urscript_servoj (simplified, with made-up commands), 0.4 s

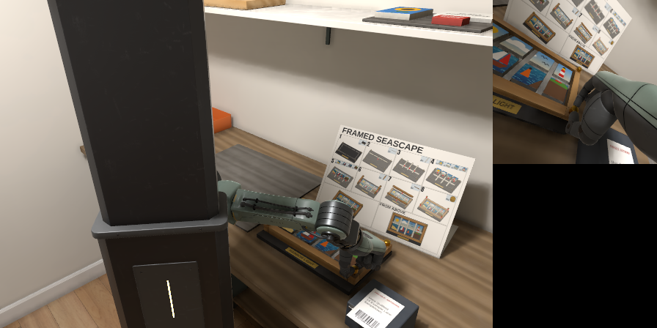R joints 119 4 91 32 -76 -61, -43 -454 51, -1 0 -100, 49 -87 0, 5, tips 23 38 128, 24 70 130, 8 54 75, -13 52 67. Torso joints 776. Base. Camera -776 -137 782, 88 -5 -47, -7 -100 -3
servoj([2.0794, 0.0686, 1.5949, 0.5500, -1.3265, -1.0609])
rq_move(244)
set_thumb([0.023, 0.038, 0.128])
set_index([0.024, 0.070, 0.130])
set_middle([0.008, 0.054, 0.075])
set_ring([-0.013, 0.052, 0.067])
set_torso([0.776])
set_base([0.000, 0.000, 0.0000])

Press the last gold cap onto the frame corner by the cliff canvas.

servoj([2.0818, 0.0684, 1.5698, 0.5602, -1.3006, -1.0803])
rq_move(255)
set_thumb([0.023, 0.040, 0.127])
set_index([0.024, 0.068, 0.129])
set_middle([0.008, 0.053, 0.077])
set_ring([-0.013, 0.051, 0.069])
set_base([0.000, 0.000, -0.0004])
